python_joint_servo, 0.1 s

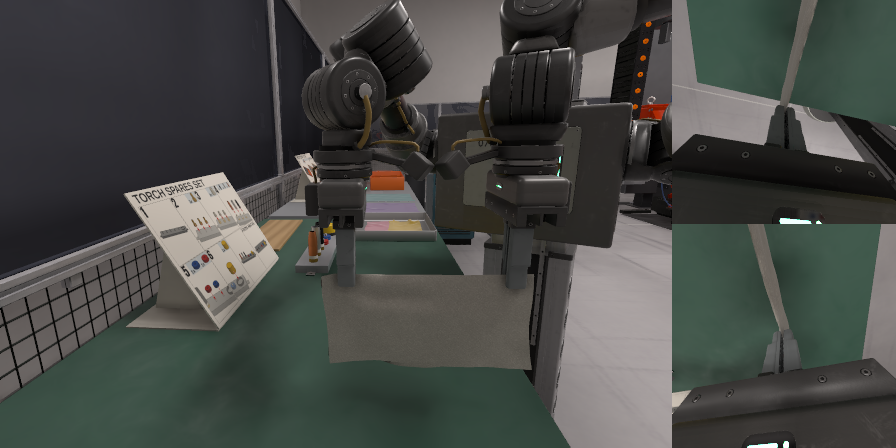R joints 121 -6 -135 60 -63 50 -146, 633 -81 187, 0 0 -100, 86 52 0, 2. L joints 124 8 -115 93 -69 33 114, 529 87 187, 0 0 -100, -86 -52 0, 2. Torso joints 678. Base. Camera 973 168 349, -77 -60 -23, -61 79 -3
right.servo_j([2.116, -0.100, -2.352, 1.044, -1.101, 0.879, -2.551])
right.gripper.move(0.002)
left.servo_j([2.168, 0.147, -2.011, 1.625, -1.198, 0.572, 1.998])
left.gripper.move(0.002)
torso.move(0.678)
base.move(0.000, 0.000, 0.000)

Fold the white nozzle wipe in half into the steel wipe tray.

right.servo_j([2.122, -0.093, -2.341, 1.061, -1.104, 0.867, -2.544])
right.gripper.move(0.000)
left.servo_j([2.172, 0.151, -2.007, 1.637, -1.199, 0.569, 2.006])
left.gripper.move(0.000)
base.move(-0.004, 0.000, 0.000)
